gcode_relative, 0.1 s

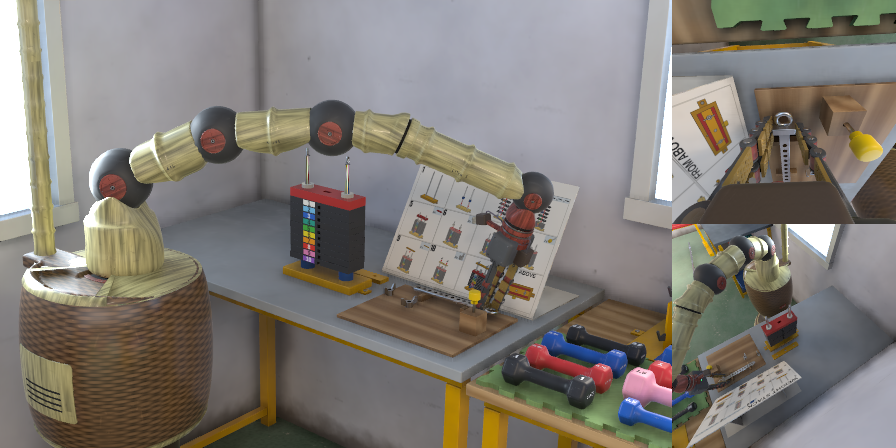R 496 -598 758, 2 34 -94, -100 6 0, 36. Base. Camera -1257 -1561 1562, 75 58 -30, 62 -79 1

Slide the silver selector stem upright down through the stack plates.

G91 G1 X0.0 Y0.0 Z0.0 A-0.2 B-0.2 C0.0 S32.9
